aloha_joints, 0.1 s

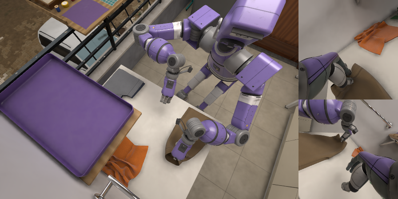R joints 114 42 -76 138 60 -83 55, 415 -33 942, 4 -7 -100, 79 61 -1, 40, tips 15 19 124, 21 74 125, 4 75 126, -13 75 121. L joints 70 33 -30 112 18 -102 50, 570 220 869, 3 3 -100, -94 -34 -4, 0, tips 15 -33 125, 22 -49 125, 4 -48 126, -13 -47 122. Torso joints 350. Base. Camera 716 198 1739, -24 -32 -92, -79 62 -1
[1.221, 0.582, -0.516, 1.953, 0.319, -1.773, 0.868, 0.00, 0.015, -0.033, 0.125, 0.022, -0.049, 0.125, 0.004, -0.048, 0.126, -0.013, -0.047, 0.122, 1.994, 0.729, -1.328, 2.401, 1.044, -1.453, 0.958, 0.42, 0.015, 0.019, 0.124, 0.021, 0.074, 0.125, 0.004, 0.075, 0.126, -0.013, 0.075, 0.121, 0.350, 0.000, 0.000, 0.000]

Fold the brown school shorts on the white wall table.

[1.229, 0.583, -0.509, 1.990, 0.322, -1.809, 0.874, 0.00, 0.017, -0.054, 0.118, 0.020, -0.039, 0.121, 0.005, -0.041, 0.122, -0.013, -0.046, 0.122, 1.994, 0.729, -1.328, 2.401, 1.043, -1.453, 0.958, 0.42, 0.015, 0.019, 0.124, 0.021, 0.074, 0.125, 0.004, 0.075, 0.125, -0.013, 0.075, 0.121, 0.350, 0.000, 0.000, 0.000]
